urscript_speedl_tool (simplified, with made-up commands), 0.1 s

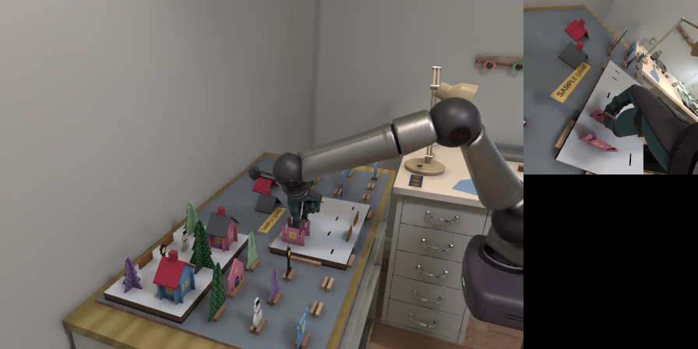R 98 563 992, 2 100 5, 42 -5 91, 0, tips 15 40 124, 23 53 125, 7 54 124, -10 42 56, -22 41 51. Base. Camera 631, 0 39 92, 100 0 0

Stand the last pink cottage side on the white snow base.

speedl(in_tool([-0.005, -0.007, 0.002, 0.00, 0.00, 0.00]), a=5)
rq_move(254)
set_thumb([0.000, 0.000, 0.000])
set_index([0.000, 0.000, 0.000])
set_middle([0.000, 0.000, 0.000])
set_ring([0.000, 0.000, 0.000])
set_little([0.000, 0.000, 0.000])
set_base([0.000, 0.000, 0.00])
